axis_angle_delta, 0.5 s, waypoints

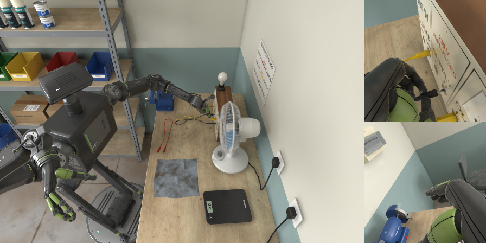R 345 -357 1375, 89 10 -45, 13 -99 5, 96, tips 15 -12 123, 21 106 124, 4 106 125, -13 107 122, -28 104 102. L 519 556 902, 49 -2 -87, 32 -93 19, 1, tips 18 -35 106, 19 -56 108, 7 -45 63, -10 -42 56, -22 -42 51. Base. Camera 720 -561 1977, -24 66 -71, 95 32 -2

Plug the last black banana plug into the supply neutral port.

right position: 0.0 0.0 0.0; thumb: 0.0 0.0 0.0
left position: 0.4 0.1 0.1; rotation: 0.22 -0.89 0.40 0.1; gripper: 0.0; thumb: 0.1 -0.9 -0.4; index: 0.2 0.9 -0.5; middle: 0.0 0.0 0.0; ring: 0.0 0.0 0.0; little: 0.0 0.0 0.0
base: 0.0 0.0 0.0
